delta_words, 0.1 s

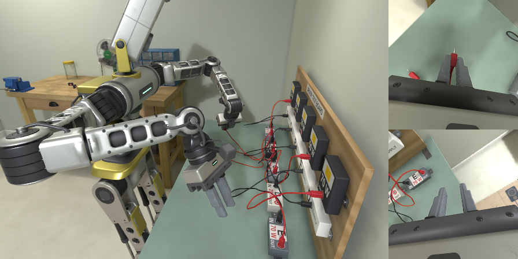R 59 391 403, 39 88 -27, -57 0 -82, 27. L 143 536 1104, -10 78 62, 97 -4 22, 12. Base. Camera 1474, -1 44 90, 100 3 0

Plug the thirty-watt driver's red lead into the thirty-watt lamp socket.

R right 0 L right 7 up 24 near 6 tipnear 1 cw 9 tipright 1 close 12 B500500500
